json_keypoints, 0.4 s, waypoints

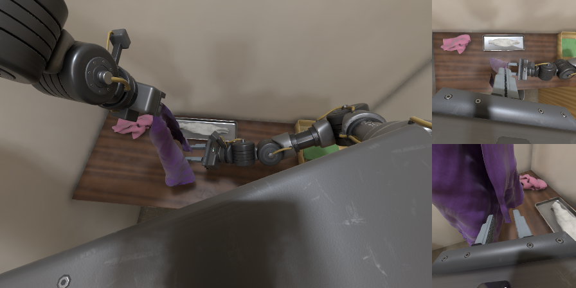R 420 -33 175, 48 78 -40, 85 -52 1, 38. L 422 17 470, 37 -30 -88, -63 -78 0, 2. Base. Camera 110 -22 821, 43 -16 -89, -34 -94 0
{"right": {"points": [362.5, -126.2, 223.0, 395.6, -17.6, 174.5, 444.9, -48.0, 174.8]}, "left": {"points": [377.7, 52.5, 575.8, 415.0, 8.2, 470.2, 428.7, 25.1, 470.1]}, "base": [0.0, 0.0, 0.000]}

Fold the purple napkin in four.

{"right": {"points": [366.4, -119.3, 218.3, 399.5, -10.8, 169.6, 448.8, -41.1, 169.9]}, "left": {"points": [377.6, 52.5, 575.9, 414.7, 7.7, 470.2, 429.0, 25.5, 470.2]}}
